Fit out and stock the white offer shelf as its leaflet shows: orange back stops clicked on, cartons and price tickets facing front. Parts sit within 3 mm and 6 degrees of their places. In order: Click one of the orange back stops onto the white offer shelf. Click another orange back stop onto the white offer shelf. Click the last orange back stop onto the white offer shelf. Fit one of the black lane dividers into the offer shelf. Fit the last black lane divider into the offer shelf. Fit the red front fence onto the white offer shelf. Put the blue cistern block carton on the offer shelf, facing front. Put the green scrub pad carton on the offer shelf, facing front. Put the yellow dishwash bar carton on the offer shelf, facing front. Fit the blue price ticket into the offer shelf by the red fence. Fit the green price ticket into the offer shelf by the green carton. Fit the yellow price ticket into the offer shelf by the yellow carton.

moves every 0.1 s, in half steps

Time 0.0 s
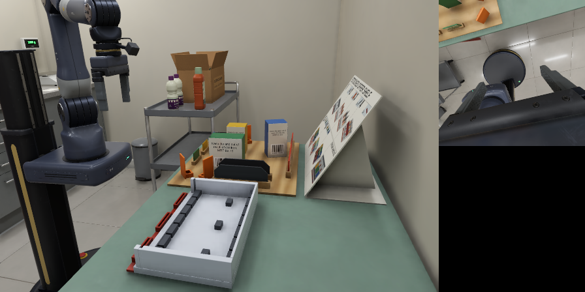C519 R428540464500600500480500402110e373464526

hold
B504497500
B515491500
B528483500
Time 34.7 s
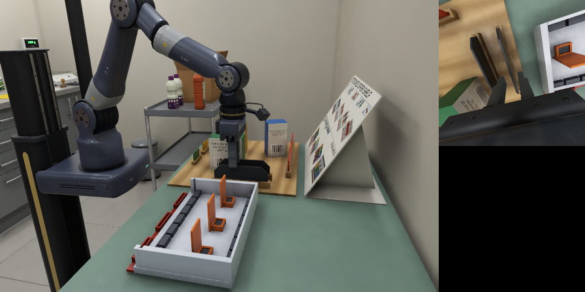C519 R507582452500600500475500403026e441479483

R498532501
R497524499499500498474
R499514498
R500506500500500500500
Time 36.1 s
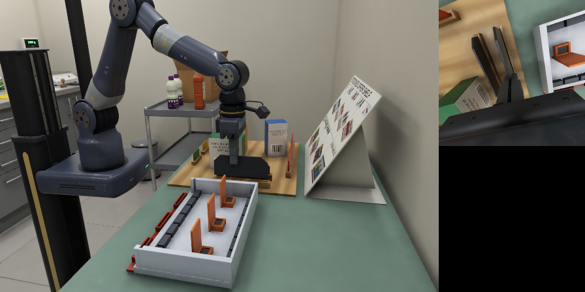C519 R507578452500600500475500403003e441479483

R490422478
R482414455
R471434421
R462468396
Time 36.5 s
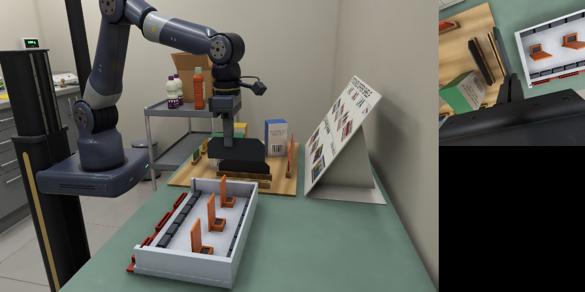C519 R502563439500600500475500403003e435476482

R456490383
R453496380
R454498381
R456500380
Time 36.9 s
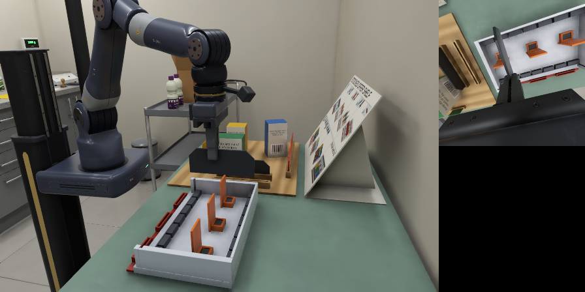C519 R494562416500600501475501403003e434480470

R456502383
R457504385
R463514402
R468526420
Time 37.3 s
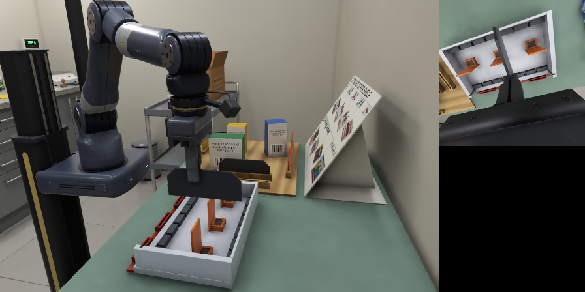C519 R485564390500600501475501403003e434488457

R479538451
R491546479
R498544497
R498538501
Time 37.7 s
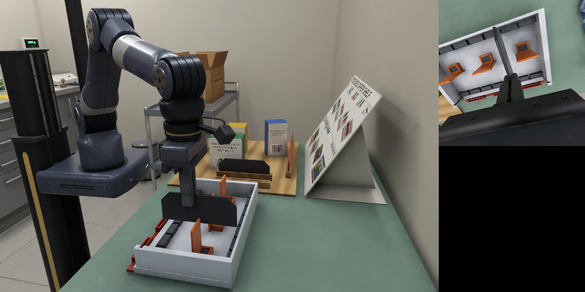C519 R483574385500600500475500403003e435493451

R499522503
R499508503
hold
hold
hold
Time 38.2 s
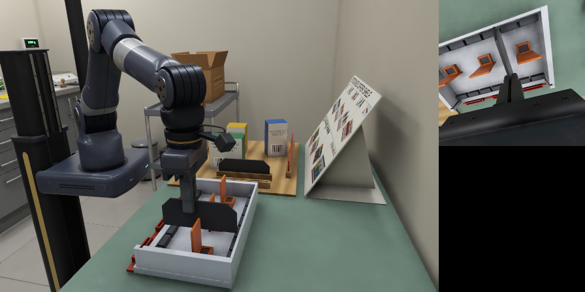C519 R483576385500600500475500403003e435494451

R502504499
R506510498499500498500
R504514499
R501516502
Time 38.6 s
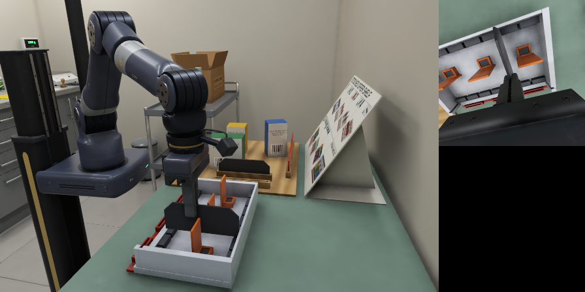C519 R484579384501600500475500403003e436495450

R498520501
R498522501
R498522501
R498518501
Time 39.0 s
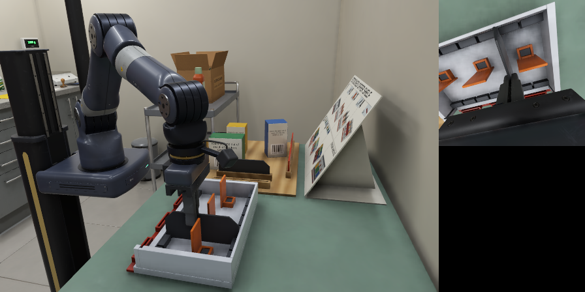C519 R484583384501600500475500403003e436496449

R498510501
hold
hold
R498500501500500500515
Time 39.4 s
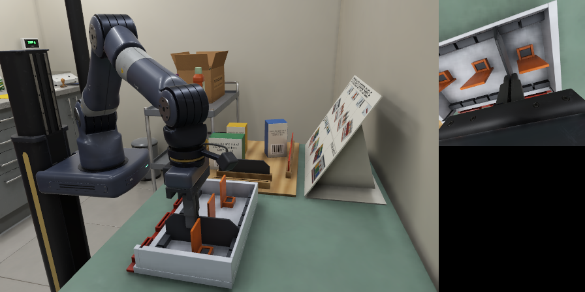C519 R484585384501600500475500403003e437496449

hold
hold
hold
R499488503
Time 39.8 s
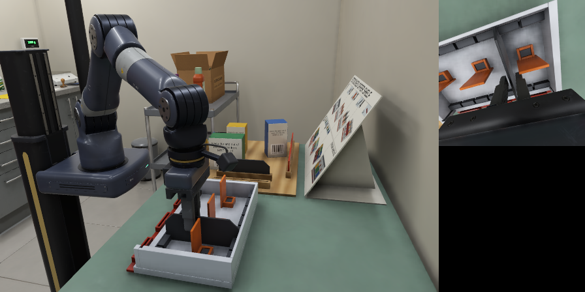C519 R484585384501600500475500403018e437497449

R499470503
R503452512
R509442532
R519446562500500500503
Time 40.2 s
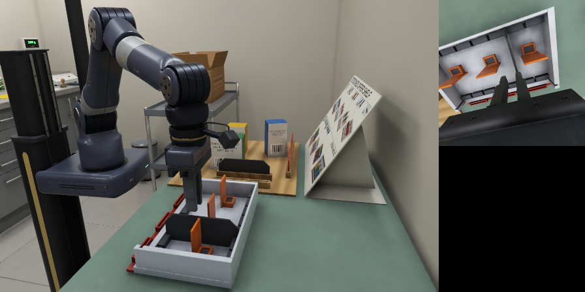C519 R485574389501600500475500403018e436492452

R531464593
R536480611
R537490617
R536496615
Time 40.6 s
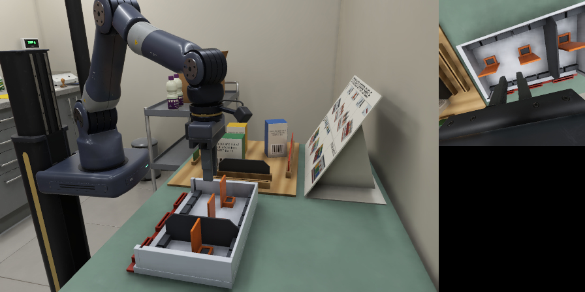C519 R493571413501600499475500403021e435483466

R538498614
R538498614503500501503
R538498614
R538500614
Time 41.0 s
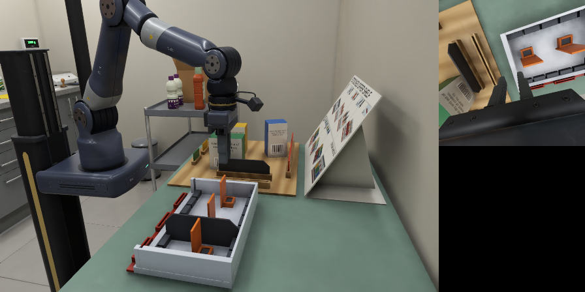C519 R502571438500600500475500403024e436478478

R537500613
R533506603
R531512593
R524518573500500500503
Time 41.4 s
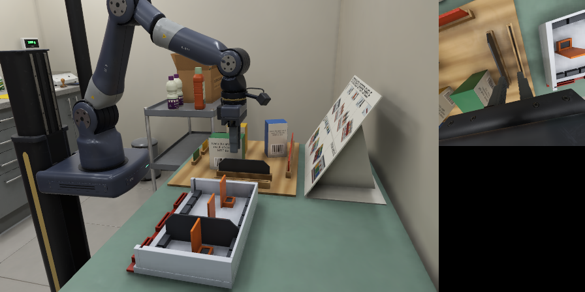C519 R509573459500600500475500403024e438477487

R514524546
R506520523
hold
R498500501502500499503
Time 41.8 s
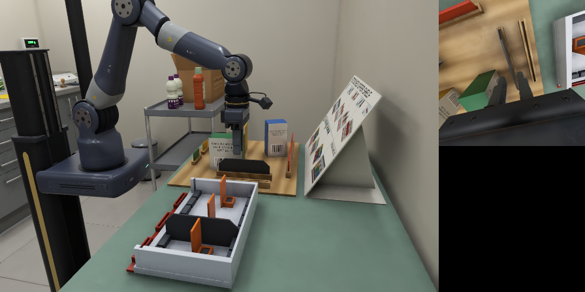C519 R510576464500600500475500403025e440477489

R497498499502500499503
hold
hold
hold
R499510498
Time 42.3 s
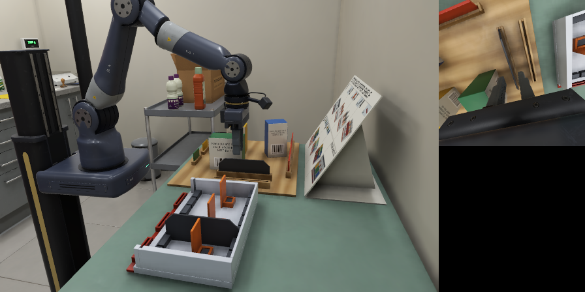C519 R510576464500600500475501403027e440477489

R499524498
R497534499497500499500
R497536499
R497532499
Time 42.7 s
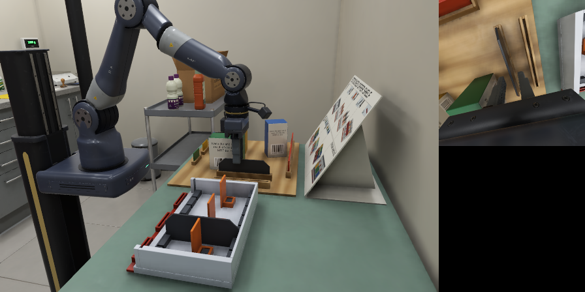C519 R510584464500600499475499403027e443479488

R497524499500500500473
R498514501
R500508500
hold
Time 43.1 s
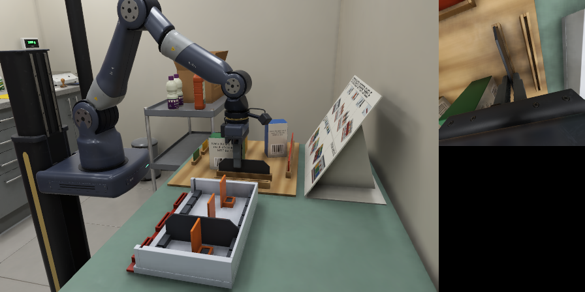C519 R510587464500600499475499403005e445480488

hold
hold
hold
hold
R497480499
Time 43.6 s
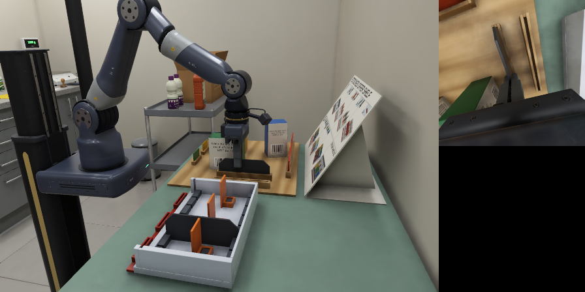C519 R510587464500600499475499403003e445480488

R497462499
R498448501
R498440497
R493426483
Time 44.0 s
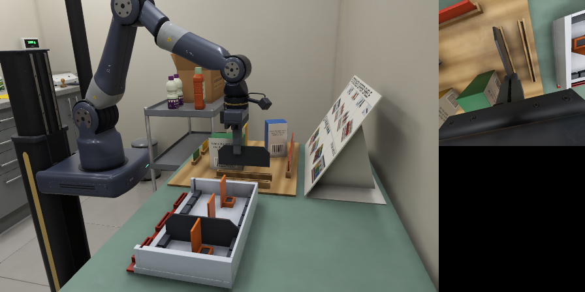C519 R510577463500600499475499403003e440477489

R484418462
R471436431
R460464404
R455486390
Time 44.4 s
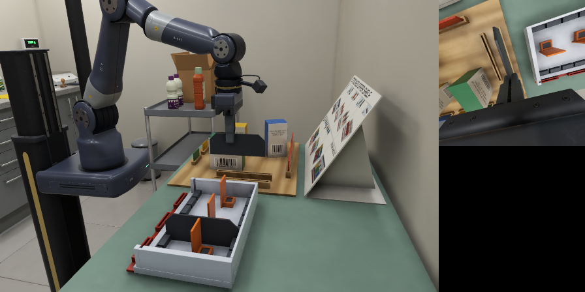C519 R503563446500600500475500403003e434475486

R453496387500500500500
R454500391
R454504391
R460514404
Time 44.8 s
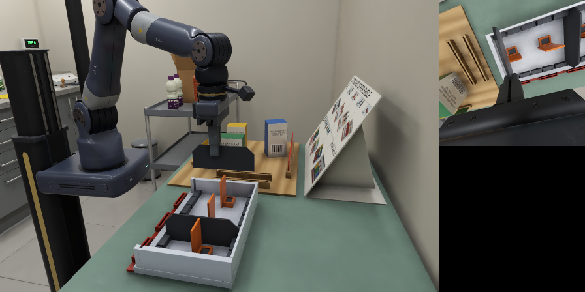C519 R495563426501600500475500403003e432477476

R468524423
R481536453
R489544481500500500500
R497542495
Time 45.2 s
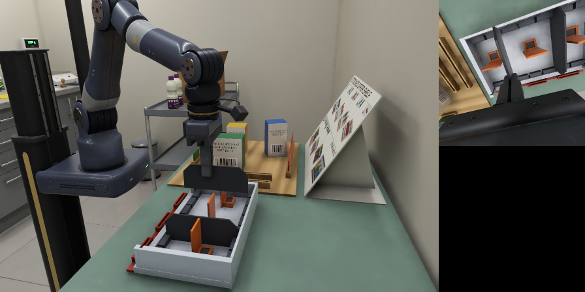C519 R490572414500600500475501403003e434481468

R498534501
R498522501
R498508501
R498502501
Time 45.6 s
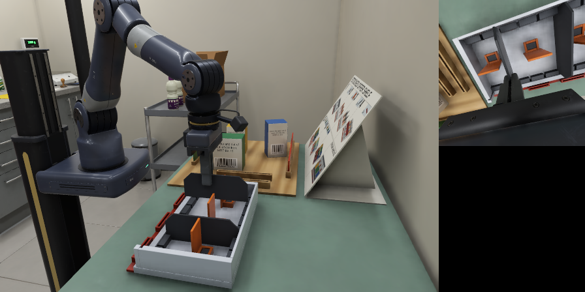C519 R490576414500600500475500403003e435482467

hold
hold
hold
R503504501
R506510498
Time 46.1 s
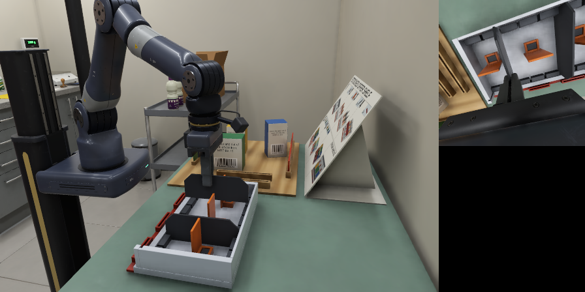C519 R491577414500600500475500403003e435483467

R504514499
R500516500
R498520501
R498522501
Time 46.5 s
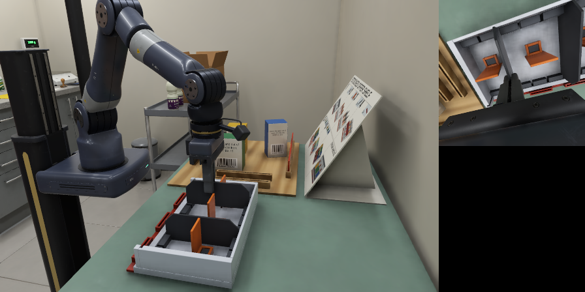C519 R491582414500600500475500403003e437484466

R498522501
R500520500
R498512501
hold
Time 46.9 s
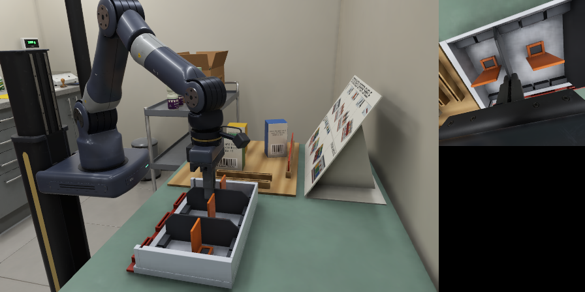C519 R491585413500600500475500403003e438485465

hold
hold
R500500500499500498515
hold
hold
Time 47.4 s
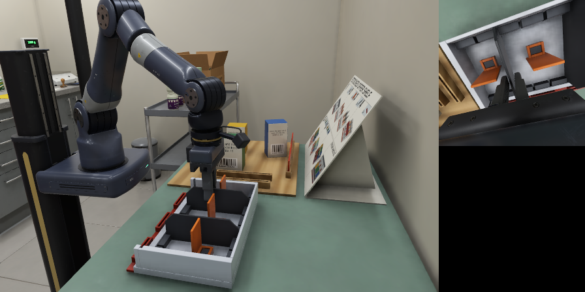C519 R491585413501600500475500403014e438485465

hold
R498488501
R498470501
R506452508500494500500
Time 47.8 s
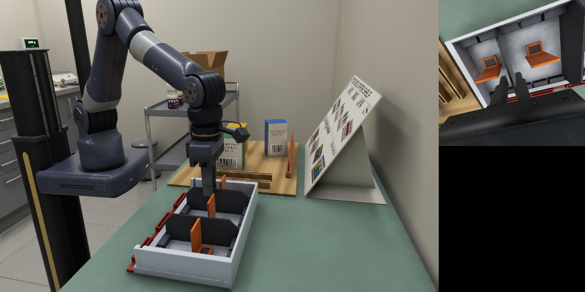C519 R491581414501600500475500403018e437484466

R517442522500486500500
R538450547500472500500
R559474574501456502500
R576490591500446500503
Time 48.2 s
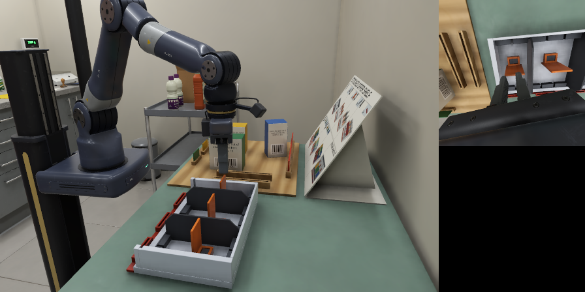C519 R502573426500600500501500400018e438482472

R576498596500444500500
R575498594500444500500
R577500593500444500500
R579500596502442499500
